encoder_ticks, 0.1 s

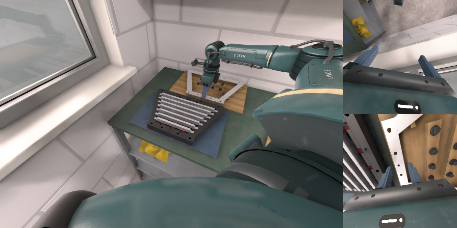R joints 88 76 -99 84 -90 79 -20, 441 -501 50, 0 0 -100, 48 -88 0, 42. L joints 134 48 -108 105 122 -98 55, 399 213 311, 0 0 -100, 0 100 0, 110. Torso joints 394. Base. Head -35 47. Camera 95 -46 472, 56 -39 -73, -57 -82 0
3050,2909,926,3007,1029,2952,1817,42,3571,2592,821,3246,3432,936,2674,110,394,0,0,2048,1649,2583

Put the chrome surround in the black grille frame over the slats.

3024,2902,919,2999,1026,2919,1818,42,3570,2593,821,3246,3432,936,2674,110,394,0,0,2048,1650,2583
